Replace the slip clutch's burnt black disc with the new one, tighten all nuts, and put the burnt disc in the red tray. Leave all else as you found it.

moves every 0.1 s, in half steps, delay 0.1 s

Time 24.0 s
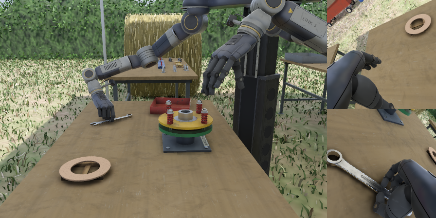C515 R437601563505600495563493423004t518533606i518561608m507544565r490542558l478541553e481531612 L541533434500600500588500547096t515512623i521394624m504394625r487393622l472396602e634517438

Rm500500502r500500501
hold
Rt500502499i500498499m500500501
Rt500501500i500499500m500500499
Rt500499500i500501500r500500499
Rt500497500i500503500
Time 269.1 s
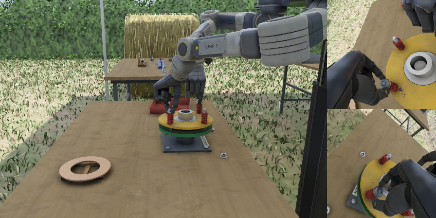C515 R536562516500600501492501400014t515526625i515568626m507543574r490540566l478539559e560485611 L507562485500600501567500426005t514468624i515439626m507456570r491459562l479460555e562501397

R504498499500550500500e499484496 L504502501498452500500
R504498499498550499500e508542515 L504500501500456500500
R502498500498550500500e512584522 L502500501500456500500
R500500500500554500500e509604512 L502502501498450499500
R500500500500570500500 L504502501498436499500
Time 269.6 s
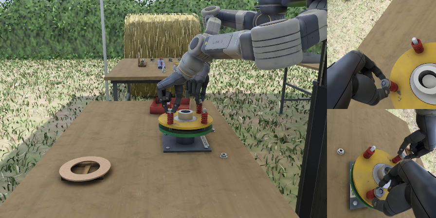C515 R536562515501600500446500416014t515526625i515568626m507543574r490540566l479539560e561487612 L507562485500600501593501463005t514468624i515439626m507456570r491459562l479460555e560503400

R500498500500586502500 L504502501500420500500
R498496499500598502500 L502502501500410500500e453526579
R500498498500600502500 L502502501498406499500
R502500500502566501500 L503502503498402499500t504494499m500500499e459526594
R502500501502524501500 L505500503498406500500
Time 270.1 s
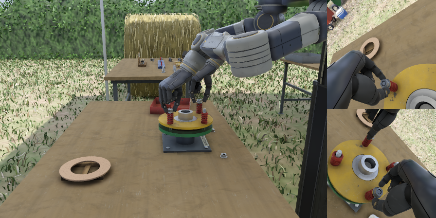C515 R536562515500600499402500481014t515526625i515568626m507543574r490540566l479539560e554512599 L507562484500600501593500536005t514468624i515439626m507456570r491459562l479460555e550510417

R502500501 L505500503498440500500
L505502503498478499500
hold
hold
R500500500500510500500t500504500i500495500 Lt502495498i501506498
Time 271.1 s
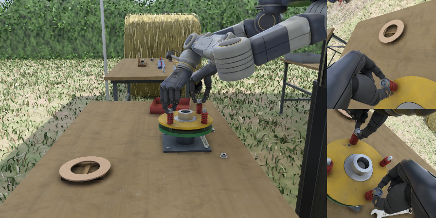C515 R536562515500600500400500494008t515530625i515563626m507543574r490540566l479539560e551514595 L507562485499600500572500569007t515469624i515437626m507456569r491459562l479460555e546513428

R504502501502398500500m500500497r500500497 L504500499500598500500t500504500i500495499m500500502r500500502l500500502
R506502501500402498500t499506498m500500497r500500497l500500497e539408560 L504498499500594500500e543476415
R504502501500416498500m500500497r500501498 L502498500500580500500i499498500m500500502
R504502501498432499500t499504499i502490497r500501498 L501498498500564502500i499500500m499500502r500500502l500500502
R502502501498442499500 L502498500502556501500i500501500m499500502e529482458
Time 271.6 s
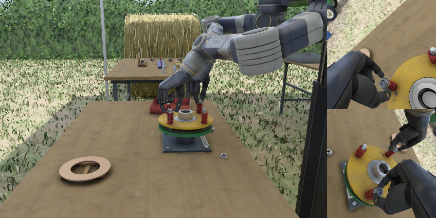C515 R536562515500600501439501421006t516533624i515563626m507544570r490540563l478540556e561492612 L507562485500600499600500494015t515474624i515431625m507456571r491459563l478460557e555507407

R503502503500444500500 L502496500502554500500m500500502r499500502
R503502503500442500500e498522500 L502498500500556500500i500501500m500500502l500501501e515464476
R502502501500440500500 L500500502500560500500
R503502503500438498500 L500500502500560500500
R503502503500436498500 L500498500500560500500l501500500
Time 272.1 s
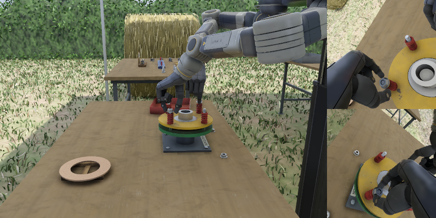C515 R535561515499600500490500401006t515532624i516562625m507544569r490541561l478540556e561489612 L507562485500600500582500442015t515474624i515432625m506457574r490459566l478461559e561499398

R502502501500432500500e474542471 L500498498500562500500
R502502501502430500500 L502498500500566500500
R502502501502428500500e459518450 L503498503500570502500e494554518
R503502503502416500500 L503498503500582500500e484570537
R503502503502404500500 L504500501500592500500
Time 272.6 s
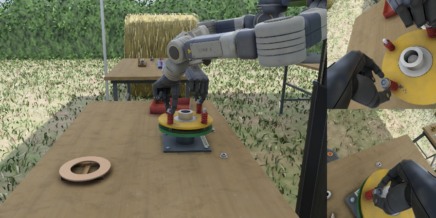C515 R536561515499600500551500414006t515532624i516562625m507544569r490541561l478540556e554499604 L507562485500600500534500406015t515474624i515432625m506457574r490459566l479461560e561504399

R502502501502398500500e445498410 L504502501500600500500
R502502501502392500500 L502500501500606500500
R501500504502390500500t501506499i501493498l500500499e457486401 L502498501500608500500e436474594
R501500504502396500500 L502498501500602500500e444464598
R502500501502432500500 L500496502500564502500
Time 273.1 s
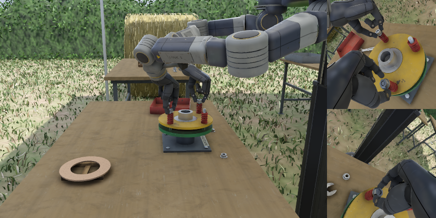C515 R536561515500600499600500493006t515532624i516561625m507544569r490541561l478540556e540498581 L507562485500600500443501418015t515474624i515432625m506457574r490459566l479461560e549508418

R502502501502474500500 L502498501499524502500
L502500500498504500500
hold
L502500500
Rt501505499i501494499 Lt500498500i500503500
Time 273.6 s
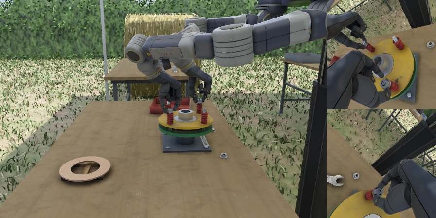C515 R536561515500600500597500524006t515532624i516561625m507544569r490541561l478540555e538496573 L507562485500600500422501437015t515474624i515432625m506457574r490459566l479461560e544505426

Rt500502500i500498500 L502498500500504500500t500496500i500504500
Rt500499500i500501500 L502498501500510500500i500504500
R500502502500506500500t500498500i500502500 L502498501498502500500t500496500i500505500
R500502502500516500500t500497500i500503500 L502500501498486500500t500497500i500505500
R502500501500550502500t500496500i500503500e511508538 L502500500500450502500t500502500i501505500e521506450
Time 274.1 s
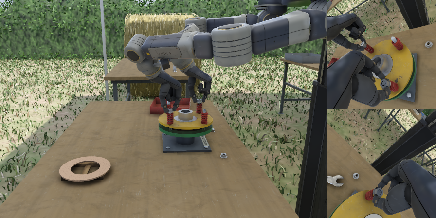C515 R536561515500600500598500521009t515530624i516564626m507544569r490541561l478540555e538496574 L507562485500600500421500438008t515470624i515437626m506457574r490459566l479461560e544505427

R504500501500586502500e523512569 L502500500500414502500t500498499i500503499
R504498499498604500500i500502500e536516588 L503500497500396500500t501493498i501506498m500500498r500500498l500500498
R502498500498604500500e545514592 L501500498500392500500i501507498m500500497r500500497
R502500501498596500500i500500499e547506583 L502500500502400500500i501507498m500500497l500500497
R502500501500590500500m500500502r500500502l500500502 L502500500502408501500i501507498m500500497r500500498e540478445
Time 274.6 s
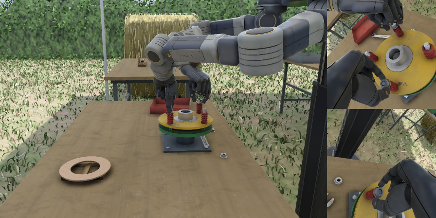C515 R536562516500600500581501441014t515527624i516567626m507544569r490541561l478540555e546499592 L507562485500600499493499400007t514469624i516439625m506456572r490459564l478460558e555507407

R502498500500582500500i499500500m500499503l501499502 L502500500500416502500t502493499i501507498r500499498
R502498500498570500500r500500502l501499502 L504500499500428500500t502492499i501508498m500500498r500499498l501499498e513452476
R502500500498562500500m500500502r500500502l500500502 L504500499500436500500t502491498i501509497m500500498r500499498e498440492
R502498500498560500500m500501502r500500502e526474529 L504502499500438500500t502489497i501511497m500500498r500500498
R502498501500558500500 L504502501500440500500
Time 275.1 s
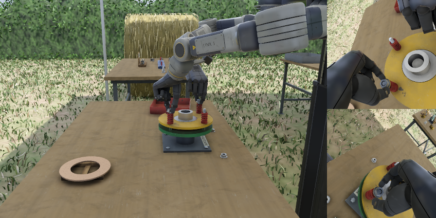C515 R536562515500600500523500403013t515527624i515567625m507543572r490541564l478539558e557497608 L507562485500600500560500420006t514468624i516439625m506456568r490459561l479460555e561496398

R502498501500558500500r500499501l501500501e511442510 L504502501500440500500t503488497i502512496m500500498r500499498l500500499
R502500500500560500500 L504502499500440500500
R502500500500558500500e501460496 L504502501500440500500t503487496i502514495m500500498r500499498l500499498e479516524
R504500499500554500500 L502500501498444500500t503486496i502515495m500500498
R504498499498552500500e503514503 L502500501498446500500t504484495i503517494r500500498
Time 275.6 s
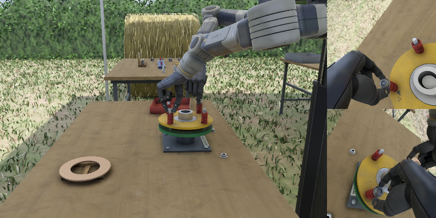C515 R536562516500600501469501405014t515527624i515567625m507544574r490540566l479539559e560483611 L507561485500600501594501465005t514468624i515440625m506456566r490458558l478459553e558494401

R504498499498552500500 L504500501500446500500
R502500500500558500500e511606510 L504502501500442498500t503483495m500499498r500499499l500500499e468518547
R500500500500572500500 L502502501498428499500
R498498500500588502500 L502500501498412499500e456526581
R498498500500598502500 L502502501500400498500e458526590
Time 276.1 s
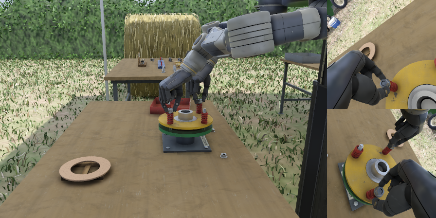C515 R536562516501600500421501439014t515527624i515567625m507544574r490540566l479539559e562501612 L507561485500600501597500525005t514467624i516440625m506455563r490457557l478458551e550499412

R500498498500600502500 L502502501500400498500
R502498500502566501500 L504500501498434499500
R502500500502524500500 L504502501498474499500
hold
R504500501502500500500 Lt505483494r500500499
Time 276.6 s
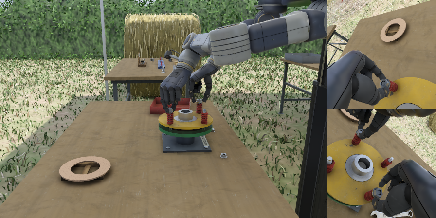C515 R535561515500600499400500492014t515527624i515567625m507544574r490540566l479539559e553516596 L507561485499600500567500574005t514467624i516440625m506455563r490457557l478459551e543505429

hold
hold
R500500500500506500500t500504500i500496500 Lt503487496i502513496
R500500500500510500500t500505500i500495500 L502502501500502500500t501495499i501505499
R502500500500502500500t500505500i501494500 L502502501500508500500t500501500i500499500
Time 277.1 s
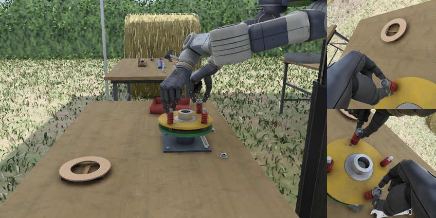C515 R536562516500600500400500495011t515529624i515565626m507544574r490540566l479539559e552516595 L507561485500600500567500574005t515467624i516439626m506455563r490457556l478459551e543505429

R502500500500484500500t500505500i501494500 L502502501500520498500t500502500i500498500
R502500501500450500500t501504499i501495499e524462556 L502502501500554498500t500503500i500497500e514480457
R502502501500418500500t501507497i501493497m500500498r500501498l500500498 L502502500500588500500t500504500i500497500
R504502501500404500500m500500497e551426582 L504500499500602500500t500505500i500496499m500499503r500501502l500501503e541472408
R506502501500404500500t499509498i501491498m500500497r500500497l500500498 L504498499500602500500i499497499m500501507r500502506
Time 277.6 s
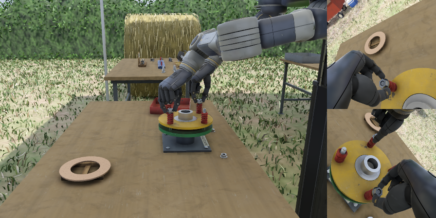C515 R535562516500600500412500453006t516532624i515562625m507544573r490540564l479539558e557510605 L507562485500600500594500533012t515472624i516434626m506455563r490457556l478459551e546501420

R504502501500418500500m500500498r500500498l500501498 L503498497500588500500i499498500m500502507r500501504l501503504e544474428
R504502501500434498500 L501498498502572500500l501501504
R502502501500440498500i502489497m500500499r500501499e492418492 L500498500502564500500i500501500m500500502r500500502l501500504
R500504502500442498500 L502498500500562500500m500500502e520460472
R500504502500446500500e497510497 L502498500500560500500m500500502r500500502l500500502e506468490
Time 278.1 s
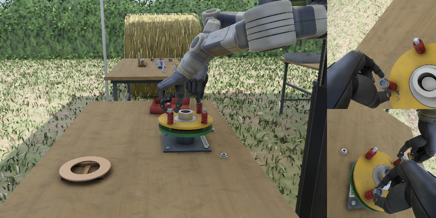C515 R536561516500600501463500407005t515533624i515562626m507544570r490541562l478540556e561487612 L507562485501600500592499460015t515474624i515432625m507457571r490459562l479461558e557495402

R502502501500446500500e504568507 L500498500502558500500t500499500m500500502r500500502e511468487
R502502501500444498500e502592500 L500498500502558501500m500500502
R502504501500444498500 L500498498500558502500r500500502
R504502501500444500500 L500498500500558500500
R504502501502444500500 L500498502500560500500r500501501e506580499
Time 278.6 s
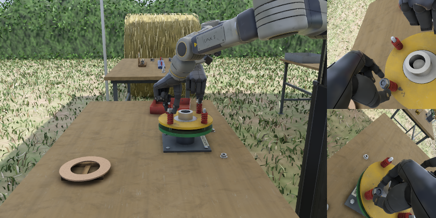C515 R535561515500600499513499401005t516533624i516561626m507544569r490541562l478540556e561499611 L507562485500600500557500418014t515473624i515432625m507457573r490459565l478461559e560488399

R502502501502438500500 L502498501500566502500r500501501e501606514
R502502501502428500500 L504500501500580500500
R503502503502416500500 L504500501500592500500
R503502503502408500500e444496421 L502500501500600500500
R503502503502404500500 L502500501498604500500
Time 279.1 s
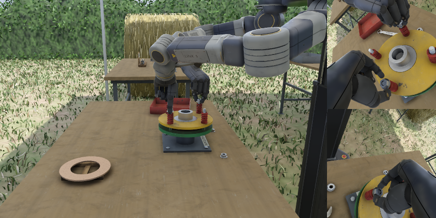C515 R536561515500600499573500432005t515533624i516561626m507544569r490541562l478540556e551504600 L507562485500600500486500401014t515473624i515432625m507457573r490460566l478461559e557507405

R502502501502402500500e452486411 L502498501499606502500
R502502501502400501500 L502498501500596502500e447474595
R503502503502400501500e467480415 L502498501500556500500
R502502501502410501500e473460422 L502498500498518500500
R502502500502448501500t502508498i501492498
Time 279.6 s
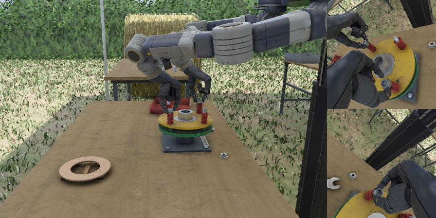C515 R536561516500600499598500517005t514532624i516561625m507544569r490541562l478540556e539499578 L507562485500600501422501437014t515473624i515432625m507457573r490460566l479461559e544504426

R500502500502482500500
R500502502 L502498501500500500500
hold
hold
Re502512501
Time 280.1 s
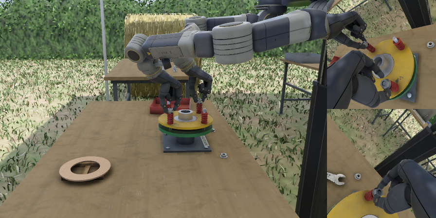C515 R536561515501600499595499533005t514532624i516561626m507544569r490541562l478540556e538495572 L507561485500600500422500438014t515473624i515432625m507457573r490460566l479461559e544504426

Re502524500
Re505536503 Lt500497500i500503500
R500498502 L502500501500510500500t500496500i500504500
R500492502 L502498501500520500500t500496500i500504500
R500476502500502502500t503509498m500500499r500500499 L502498501500510500500t500496500i500505500
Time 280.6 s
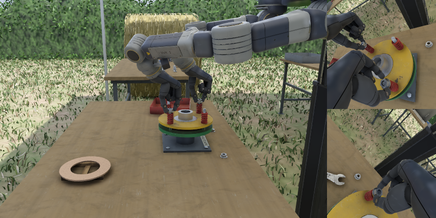C515 R536561515501600500595499533005t514532624i516561626m507544569r490541562l478540556e538501572 L507562485500600500419500442010t515471624i515435625m507457573r490460566l479461559e544504427

R503460505500508502500t503510497i501490497l500500499 L502498501500490500500t500501500i501505500
R508468515500534502500 L504500501498454500500i500503500e516504457
R510486524500564500500t502512496i502488496m500500498r500501498l500500498e520504567 L504500499498422500500t500493498i500505498
R510496533500578500500e533512585 L501500498500406502500t501490498i501505498m500500498r500500498l500500498
R509498535500580500500t501514496i502486495m500500497r499501498l500501498e542514589 L500500500500402502500i501505498m500500497r500500497
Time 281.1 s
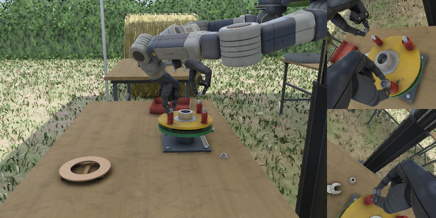C515 R537555519500600500600500499004t516533624i515561626m507544568r490542560l478540554e541499581 L507562485500600499447499415007t514470624i515439625m507457574r490460566l478461559e547504419

R510500535500580500500t501515496i502485495r499500498e553518590 L502500500500402500500l501500498
R510500533500578500500t502516495i503484494m499501498r500500498e560518586 L502500501502404500500i501506498m500500498r500499498l501499498
R509500529500570500500t502518494i503483494m499501498l501501499e559512574 L502500501502414500500m500500498
R509500527500562500500e559510564 L502500501502424500500r500499499
R508500525498558500500i503482494r500501498l500500499e559506556 L502500501502430500500
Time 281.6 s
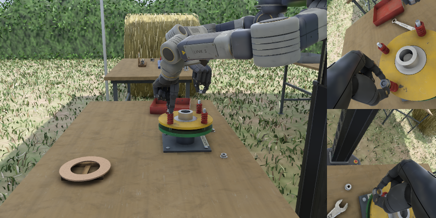C515 R539555528500600500574500433004t515533624i516560625m506545564r490542557l478542552e556503605 L507562485500600499531499405006t514469624i516439625m507457570r490459562l479460556e560502400

R506500523498554500500e557504550 L504500501500434500500t503491498i500507499m500500499r499500499l500500499e504472493
R508498523500552500500e556502542 L504500501500436500500
R507500521500552500500e557502540 L502500501500436500500t504490498i501508498m500499498r500500498l500500499e492498510
R508502523500556500500e565502540 L502502501500430500500
R510504524500562500500e571498538 L502502501500424500500t504490497i502510497m500500498r500499498l500500499
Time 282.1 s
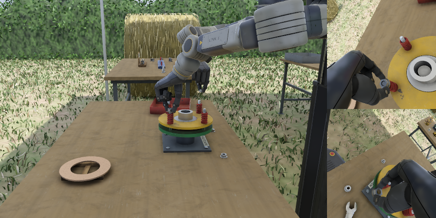C515 R540555534500600500530500405004t515533624i517560626m506545564r490543556l478541551e572504619 L507561485500600500581500441005t514468624i515439625m507456568r490459560l479460555e561495398

R511514526500568500500e576496535 L502500501500416500500
R512530526500574500500e582498532 L502500501500408498500
R516548523500576500500t504518494m500500499l500501499e577504522 L501502504500406498500t503489496i501511496r500500499l500500499
R519564518500574500500 L503500503498410499500t504486496i502514496m500499499
R520574514500570500500 L502500501498414499500
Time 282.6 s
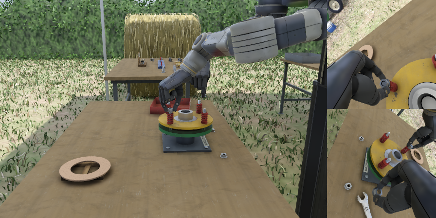C515 R543564541501600500463500407004t515533624i517560626m506545563r490543556l478542551e594504628 L507561485500600501598500518005t514468624i516439625m507456566r490458559l478460553e552501410

R519578512500566502500e575586486 L502500501498416499500t504484495i502515495m500499498r500499498l501499499e466524580
R517580512500566502500 L502502501498420499500t504483495i502516494l501499498
R517582512500566502500e594610448 L505502503500444498500
R517586512502566501500e577586446 L504500501500476498500
R512574507502550501500e542552461
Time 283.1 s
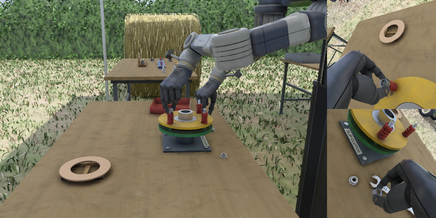C515 R549586544501600499415500447004t516533624i517560626m506545563r490543556l478542551e617526621 L507561485499600500568500573004t514466624i515439626m507455564r490457557l479459551e544508429

R505554503502524501500e506520484 L502502501
R502532501e491504498 L502502501t504484495i503517494m500500499r499499499
R500512502e492500502
R502502501500500500500e496500501
hold
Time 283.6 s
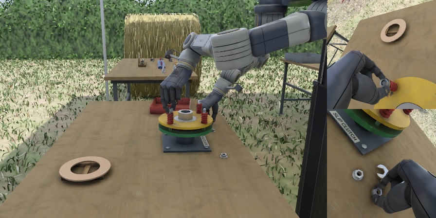C515 R550597545500600500407500463004t516533624i517560626m506545563r490543556l478542551e622533616 L507561485499600500567501574004t515466624i516439625m507455563r490457556l479459551e544508429

Lt504486495i503515495l500499500
Lt502493498i501507498l500499500
Lt500501500i499500500l500501500
Lt499502500i499498500l500501500
Lt500503500i500497500
Lt500504500i500497500
Lt500505500i500496500m500500502r500501502l501500501
Li500496499m499499504r500502506l501502505
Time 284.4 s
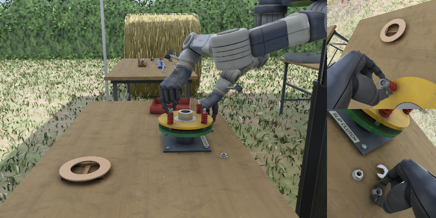C515 R550597545500600499407500463004t516533624i517560626m506545563r490543556l478542551e622533616 L507561485500600500567500574010t515470624i515435626m507455563r489457556l478459551e544508430

Lm499500506r500501504l500501504
Li499500500r500501506l500501502
Li500501500m500503505r500501505l501500502
L502498500500504500500i500502500m500502504r500502503l501500502
L502498500500512500500m500501504r500500502
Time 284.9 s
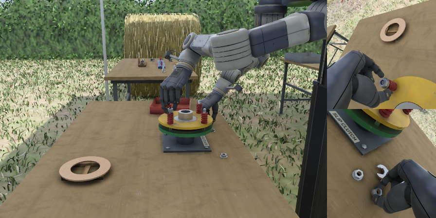C515 R550597545500600499407500463004t516533624i517560626m506545563r490543556l478542551e622533616 L507561485500600500567500574015t515474624i515431625m506456570r490459564l478460556e544508430

L501500498500542500500r500500501l500500502e509484463
L501500498500580500500
L501498498500600500500m500499501e535472409
L503498497502606500500l501500501
L504498499502606500500e552472411
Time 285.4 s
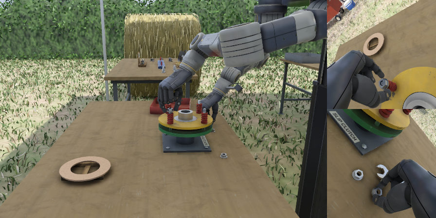C515 R550597545500600499407500463004t516533624i517560626m506545563r490543556l478542551e622533616 L507562485500600499596500530014t515474624i515432625m506457574r490460566l478460558e548504416

L502498500502604501500e548460429
L502498500502592501500e537448448
L502498500502574501500
L500498500502564500500
L500498498500562500500
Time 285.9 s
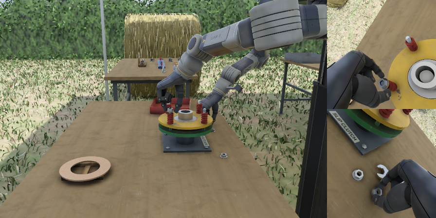C515 R550597545500600500407500463004t516533624i517560626m506545563r490543556l478542551e622533617 L508562485500600499583500444014t515474624i515432625m506457574r490460566l479460559e559493399

L500498498500562502500
L500498500500562500500
Rt504518494i502483493 L500498500500564500500e498566511
L502498501502574500500e496596526
L504500501500586500500
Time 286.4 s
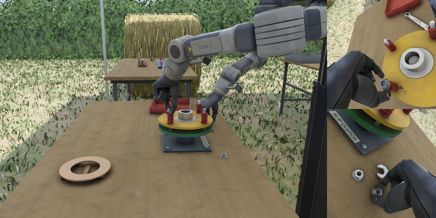C515 R550597545500600500407500463004t517533625i516560626m506545563r490543556l478542551e622533616 L507561485500600499538499407014t515474624i515433625m506457574r490460566l479460559e560500399

L504500499500594502500
L502498500500600502500
L502500501500606500500
L502500501498608500500e438468601
Rt501518494 L502498501498582500500
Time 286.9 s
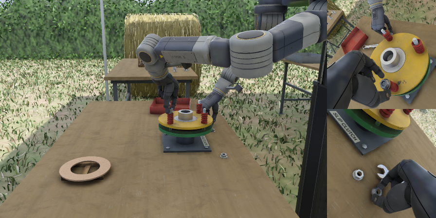C515 R550597545500600500407500463004t518533625i516559625m506545563r490543556l478542551e622533616 L507562485500600501450501413014t515474624i515433625m506457574r490460566l479460559e550509416

L500496500500538500500
hold
hold
L501500498499500502500
hold
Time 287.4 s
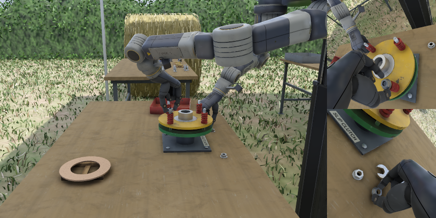C515 R550597545500600500407500463004t518533625i516559625m506545563r490543556l478542551e622533616 L507561485501600501422501437014t515474624i515433625m506457574r490460566l479460559e544505427

L502498500
Rt500518494 L503498497500504500500t500495500i500504500
L503498497500514500500
Lt500495500i500504500
L502500500500496500500t500501500i500504500
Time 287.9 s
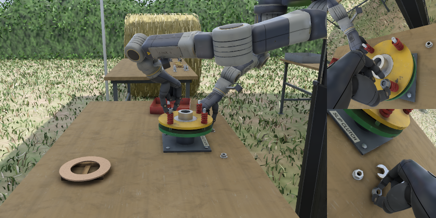C515 R550597545500600500407500463004t517533625i516559625m506545563r490543556l478542551e622533616 L507561485500600500419500441010t515471624i515435625m506457574r490460566l479460559e544505428

L502500500500468500500i500504500e513504468
L502500500500430500500i500504500
L501500498500404500500t500497499i500502499e548520410
L501500496500396500500t501491498i501506498m500500498r500500499l500500499e559512405
L501500498500398500500m500500497r500500497l500500498
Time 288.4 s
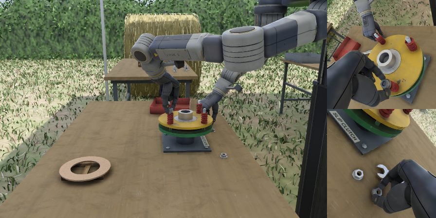C515 R550597545500600500407500463004t517533625i516560625m506545563r490543556l478542551e622533616 L507561485500600499453499412009t514471624i515439626m506456574r490460566l479460559e550507415

L501500498500402502500m500500497l500500498e551494432
L502500500502408501500i501507498m500500497r500500497l500500498
L502500500502418501500t503493499m500500497r500499498
L502500500500428500500t503492498i501509497m500500497r500499498l501499498
L504500499500432500500t503490497i501510497m500500497r500499498
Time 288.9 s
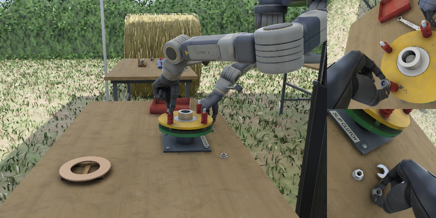C515 R550597545500600500407500463004t517533625i516560625m506545563r490543556l478542551e622533616 L507561485500600500539500408007t514469624i516439625m506456570r490460562l478460556e562504398

Rt500518494 L504500501500432500500t503489497i502511497r500499498l500499498
L504500501500432500500t502488497i502512496m500500498r500499498l500500498
L504500501498430500500t502487497i502514496m500500498r500499498l500500498
L502500501498420500500t503487496i502515495m500500498r500499498
L502500501500408500500t504485495i503517494m500499498r500499498l500499499
